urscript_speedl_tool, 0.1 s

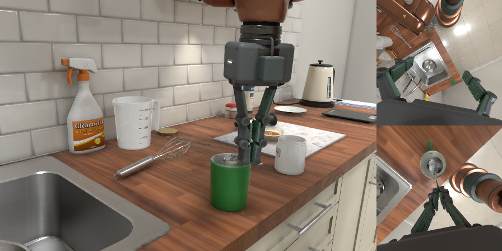R 110 179 524, -1 100 4, 96 0 28, 7. L -46 -270 404, 0 100 0, 2 0 -100, 138. Camera 317, 1 25 97, 100 -2 0

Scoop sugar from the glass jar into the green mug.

speedl(in_tool([0.045, 0.000, -0.042, 0.00, -0.89, -0.03]), a=5) # right
rq_move(255) # right
speedl(in_tool([0.000, 0.000, 0.000, 0.00, 0.00, 0.00]), a=5) # left
rq_move(0) # left
